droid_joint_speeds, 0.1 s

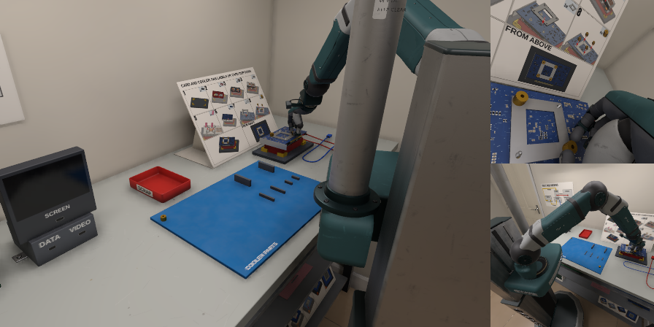R joints -29 56 81 6 0, 652 344 65, 0 0 -100, 88 48 0, 6, tips 19 32 106, 18 62 108, 6 44 69. Torso joints 714. Base. Camera -473 200 478, 87 25 -43, 29 -96 2

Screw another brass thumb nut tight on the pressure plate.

[0.00, 0.00, 0.00, 0.00, 0.00, 0.94, -0.044, 0.012, 0.003, 0.033, -0.019, 0.003, 0.000, 0.000, 0.000, 0.000, 0.000, 0.000, 0.00]
